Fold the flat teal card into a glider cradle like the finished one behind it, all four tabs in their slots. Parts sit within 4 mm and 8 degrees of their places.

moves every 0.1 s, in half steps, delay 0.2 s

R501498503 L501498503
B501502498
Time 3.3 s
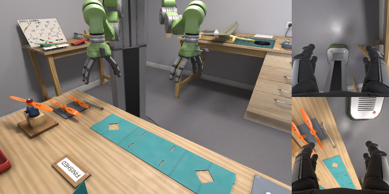C528 R451569426500600500583500555126t518426647i518574647m482574647r482426647e451532499 L546570432500600500417500445126t518574647i518426647m482426647r482574647e539522507

B504506492
B509511483
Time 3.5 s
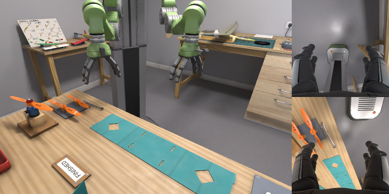C528 R451569426500600500583500555126t518426647i518574647m482574647r482426647e451532499 L546569432500600500417500445126t518574647i518426647m482426647r482574647e539522507

B513517473
B518523465
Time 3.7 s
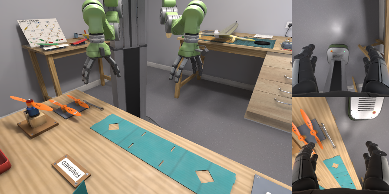C528 R450569426500600500585500553126t518426647i518574647m482574647r482426647e453532499 L546569431500600500415500447126t518574647i518426647m482426647r482574647e541522506

B522529457
B526534450
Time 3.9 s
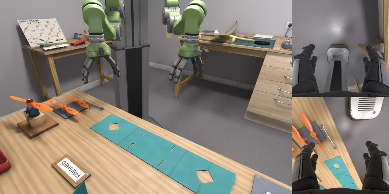C528 R450569428500600500587500549126t518426647i518574647m482574647r482426647e456532500 L546569427500600500413500451126t518574647i518426647m482426647r482574647e544522503

B529538443
B533541436
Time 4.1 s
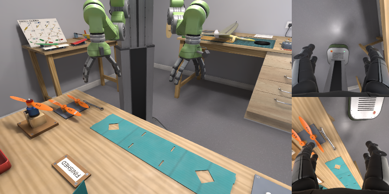C528 R451569430500600500590500543126t518426647i518574647m482574647r482426647e462532502 L546569422500600500410500457126t518574647i518426647m482426647r482574647e550522498

B536544431
B539548426
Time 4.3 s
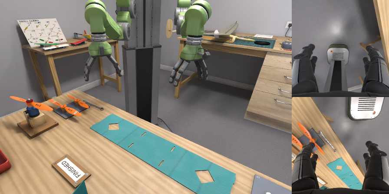C528 R451569432500600500594500534126t518426647i518574647m482574647r482426647e468532503 L545569416500600500406500466126t518574647i518426647m482426647r482574647e556522491

B542551422
B544552418
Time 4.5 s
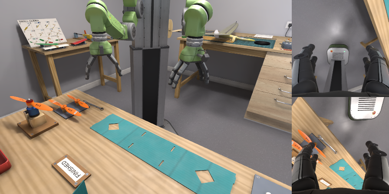C528 R451569435500600500597500524126t518426647i518574647m482574647r482426647e476532503 L543569409500600500403500476126t518574647i518426647m482426647r482574647e562522482

B545553416
B545554415
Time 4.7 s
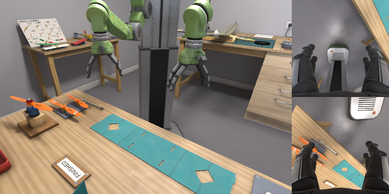C528 R453569438500600500599500512126t518426647i518574647m482574647r482426647e485532503 L541569401500600500401500488126t518574647i518426647m482426647r482574647e568522472

B545555415
B545555415
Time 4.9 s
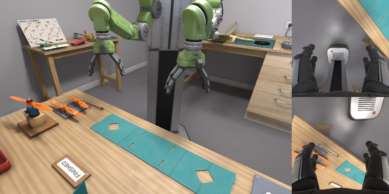C528 R454569441500600500600500500126t518426647i518574647m482574647r482426647e494532501 L537569393500600500400500500126t518574647i518426647m482426647r482574647e572522460

B545553416
B544552418
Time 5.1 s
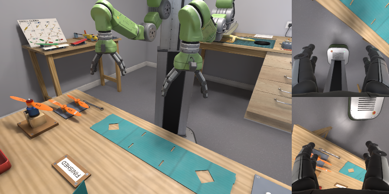C528 R456569444500600500599500487126t518426647i518574647m482574647r482426647e503532499 L533569386500600500401500512126t518574647i518426647m482426647r482574647e576522448

B542550422
B539548427
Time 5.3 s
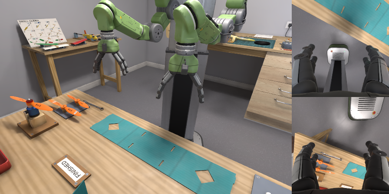C528 R458569446500600500597500475126t518426647i518574647m482574647r482426647e512532495 L527569380500600500403500524126t518574647i518426647m482426647r482574647e577522436

B536544432
B532541437
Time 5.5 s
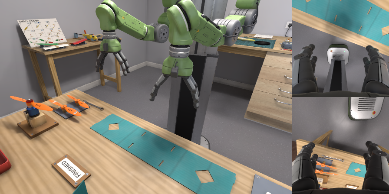C528 R460569448500600500594500465126t518426647i518574647m482574647r482426647e519532491 L522570374500600500406500535126t518574647i518426647m482426647r482574647e577522425

B529537443
B525532450
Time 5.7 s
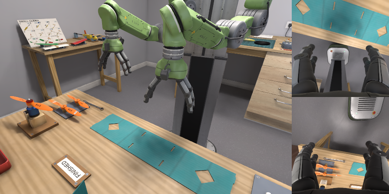C528 R462569449500600500590500456126t518426647i518574647m482574647r482426647e525532487 L516570370500600500410500544126t518574647i518426647m482426647r482574647e577522416

B521527458
B517522467
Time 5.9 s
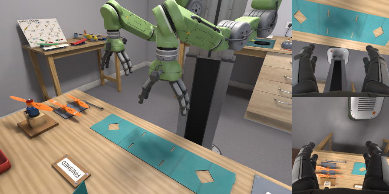C528 R464569451500600500586500450126t518426647i518574647m482574647r482426647e529532483 L512569368500600500414500550126t518574647i518426647m482426647r482574647e576522408

B513517475
B508511483
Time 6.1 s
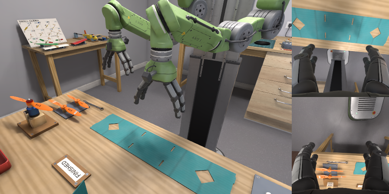C528 R465569451500600500584500445126t518426647i518574647m482574647r482426647e532532480 L509570366500600500416500555126t518574647i518426647m482426647r482574647e574522403

B504506492
hold
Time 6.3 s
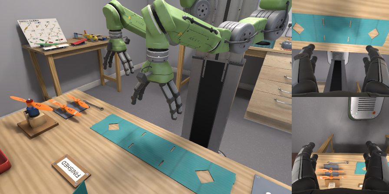C528 R465569451500600500582500443126t518426647i518574647m482574647r482426647e533532479 L507570365500600500418500557126t518574647i518426647m482426647r482574647e574522401

hold
hold
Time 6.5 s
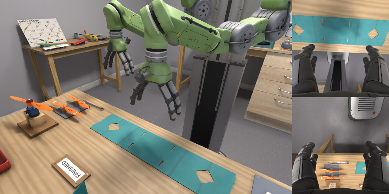C528 R466569451500600500582500443126t518426647i518574647m482574647r482426647e533532478 L507569365500600500418500557126t518574647i518426647m482426647r482574647e574522400

hold
hold
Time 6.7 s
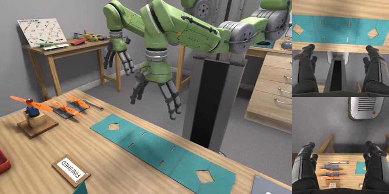C528 R465569452500600500582500443126t518426647i518574647m482574647r482426647e533532478 L507569366500600500418500557126t518574647i518426647m482426647r482574647e574522400

hold
hold
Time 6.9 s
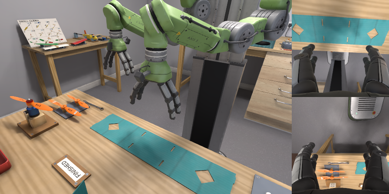C528 R465569452500600500582500443126t518426647i518574647m482574647r482426647e533532478 L506569366500600500418500557126t518574647i518426647m482426647r482574647e574522400

hold
hold
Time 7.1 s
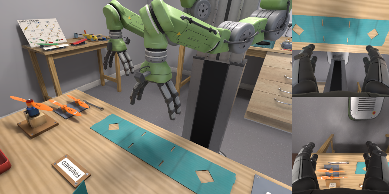C528 R465569451500600500582500443126t518426647i518574647m482574647r482426647e533532478 L507570365500600500418500557126t518574647i518426647m482426647r482574647e574522400

R507512481495500490500t500504500i500496500m500496500r500504500 L496514476494500506500t500495500i500505500m500505500r500495500
R509526459490502478500t500510500i500490500m500490500r500510500e470486488 L491532450486502510500
